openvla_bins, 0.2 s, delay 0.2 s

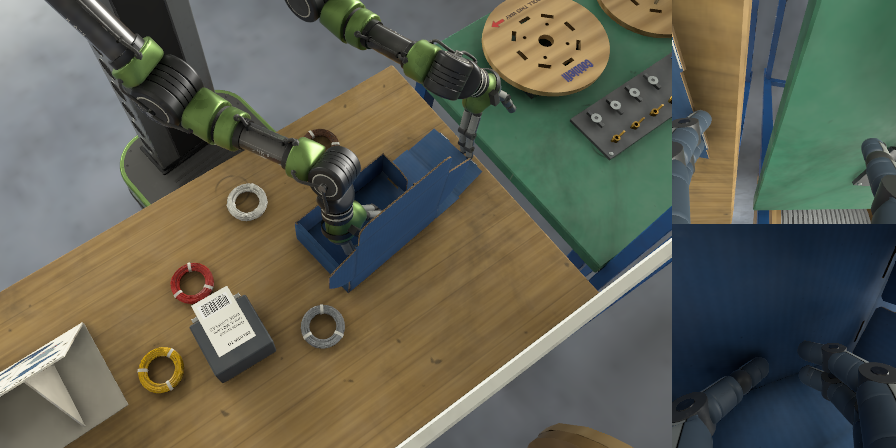R 78 25 1291, 54 25 81, 55 -83 -11, 23, tips 0 -21 146, 12 20 146, -12 19 147. L 333 -207 1372, 32 54 78, 72 -67 17, 126, tips 0 75 146, 12 -68 149, -12 -74 146. Base. Camera 1217, 0 -41 -91

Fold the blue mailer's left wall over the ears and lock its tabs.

128 128 128 128 128 128 100 128 128 128 128 128 128 128 128 128 121 127 112 128 128 128 255 128 128 128 128 126 126 128 128 128 128 128 128
